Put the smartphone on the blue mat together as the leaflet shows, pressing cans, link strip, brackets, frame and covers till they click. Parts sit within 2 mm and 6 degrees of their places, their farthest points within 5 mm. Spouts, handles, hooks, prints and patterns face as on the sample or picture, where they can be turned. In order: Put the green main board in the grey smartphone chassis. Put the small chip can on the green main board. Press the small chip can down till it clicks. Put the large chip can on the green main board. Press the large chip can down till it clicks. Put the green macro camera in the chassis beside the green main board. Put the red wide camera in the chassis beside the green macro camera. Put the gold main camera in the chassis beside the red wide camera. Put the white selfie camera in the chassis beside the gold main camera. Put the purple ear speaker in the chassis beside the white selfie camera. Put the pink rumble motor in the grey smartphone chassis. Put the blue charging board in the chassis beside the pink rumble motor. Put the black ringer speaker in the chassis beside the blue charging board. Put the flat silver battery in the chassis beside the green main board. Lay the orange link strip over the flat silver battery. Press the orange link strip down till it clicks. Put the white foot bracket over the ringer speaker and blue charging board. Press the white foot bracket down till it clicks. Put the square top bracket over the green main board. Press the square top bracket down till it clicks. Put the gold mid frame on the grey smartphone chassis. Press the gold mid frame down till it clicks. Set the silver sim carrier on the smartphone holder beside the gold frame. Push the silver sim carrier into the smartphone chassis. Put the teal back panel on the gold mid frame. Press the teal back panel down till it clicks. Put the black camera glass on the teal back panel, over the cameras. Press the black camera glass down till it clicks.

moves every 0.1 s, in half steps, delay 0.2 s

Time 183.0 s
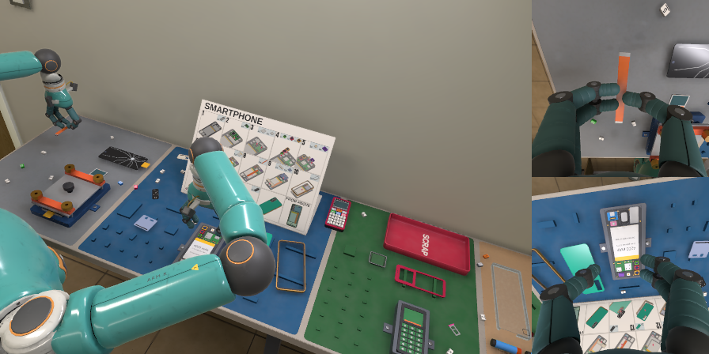C540 R481686418499600500408499540056t500463645i512536647m488536647e505627347 L353692526503600502593498463003t500511629i512491631m488491631e299631471

hold
B501498501
B504494505
B508488510
B513481515
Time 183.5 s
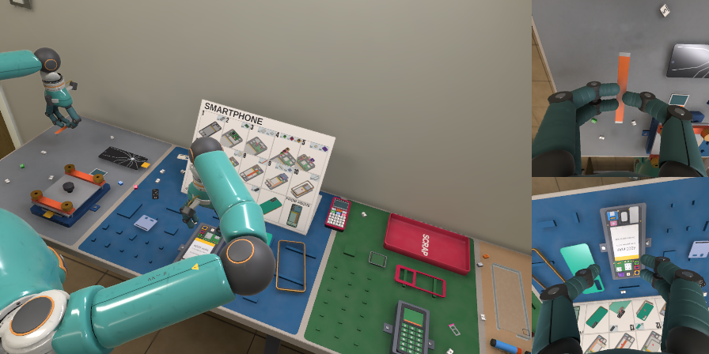C540 R481686419499600500408499539056t500463645i512536647m488536647e506627348 L353692526504600502593498464003t500511629i512491631m488491631e300631471

B517476519
B520472522
B522469525
B523467527
